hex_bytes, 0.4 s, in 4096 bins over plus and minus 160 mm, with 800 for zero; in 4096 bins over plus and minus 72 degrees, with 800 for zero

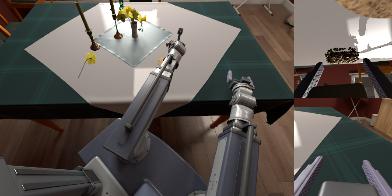R 474 527 443, 43 34 84, 89 0 -46, 80. L 179 560 750, 9 48 87, -99 0 11, 80. Camera 1358, 0 86 51, 100 0 0

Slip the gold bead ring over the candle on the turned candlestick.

80080080080080080000083B7FF88A7FF847803000
